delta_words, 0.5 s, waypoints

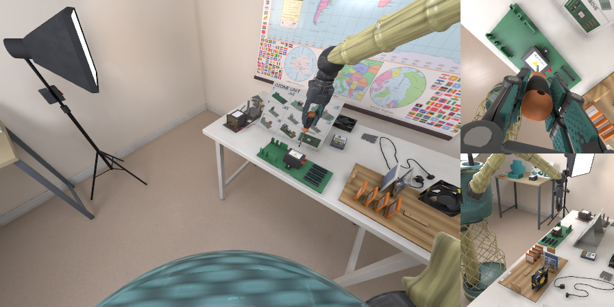R 344 428 628, 1 100 0, 98 -1 -21, 31. Camera 731, 0 72 70, 100 0 0

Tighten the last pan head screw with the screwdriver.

R left 15 up 11 near 15 tipnear 1 ccw 40 close 9
